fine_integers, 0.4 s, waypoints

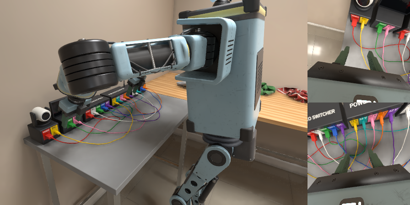R 471 6 936, 42 3 -91, 6 -100 0, 55. L 448 422 937, 42 2 -91, 6 -100 1, 55. Base. Camera -188 811 1320, 49 -78 -39, -84 -54 4
47124,636,93646,-30501,-951,-6722,5542,44784,42187,93706,-30580,-987,-6779,5541,0,0,0

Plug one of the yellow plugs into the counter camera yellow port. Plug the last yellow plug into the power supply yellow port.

46677,692,94047,-30540,-942,-6653,5542,44276,42201,94108,-30611,-981,-6748,5541,13,2,0
